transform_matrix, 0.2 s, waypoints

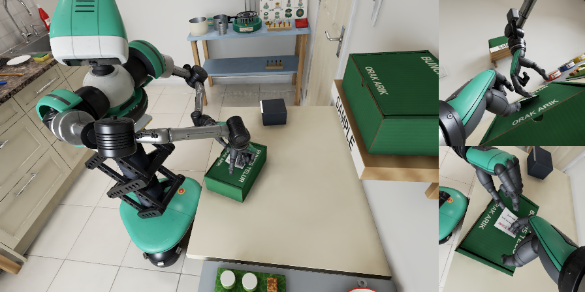R 572 -36 106, -14 -32 -94, 9 94 -33, 59, tips 15 9 125, 24 84 126, 6 82 125, -10 40 66, -22 39 59. L 528 45 121, 76 -35 -55, -55 12 -83, 17, tips 16 -24 125, 15 -69 125, 7 -43 74, -10 -40 66, -22 -39 59. Base. Camera 826 -578 784, -36 63 -69, 91 40 -11
right matrix: -0.986 0.093 -0.139 0.572 0.133 0.938 -0.319 -0.036 0.101 -0.333 -0.938 0.106; gripper: 0.059; thumb: 0.015 0.009 0.125; index: 0.024 0.084 0.126; middle: 0.006 0.082 0.125; ring: -0.010 0.040 0.066; little: -0.022 0.039 0.059
left matrix: -0.361 -0.546 0.756 0.528 -0.927 0.122 -0.354 0.045 0.101 -0.829 -0.550 0.121; gripper: 0.017; thumb: 0.016 -0.024 0.125; index: 0.015 -0.069 0.125; middle: 0.007 -0.043 0.074; ring: -0.010 -0.040 0.066; little: -0.022 -0.039 0.059
base: 0.000 0.000 0.000

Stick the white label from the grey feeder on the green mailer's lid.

right matrix: -0.985 0.090 -0.147 0.572 0.135 0.933 -0.334 -0.038 0.107 -0.349 -0.931 0.099; gripper: 0.063; thumb: 0.015 0.009 0.124; index: 0.024 0.085 0.125; middle: 0.006 0.088 0.127; ring: -0.010 0.040 0.065; little: -0.021 0.039 0.060
left matrix: -0.352 -0.608 0.712 0.524 -0.929 0.133 -0.346 0.050 0.115 -0.783 -0.611 0.119; thumb: 0.015 -0.024 0.125; index: 0.015 -0.068 0.125; middle: 0.007 -0.043 0.075; little: -0.021 -0.039 0.059
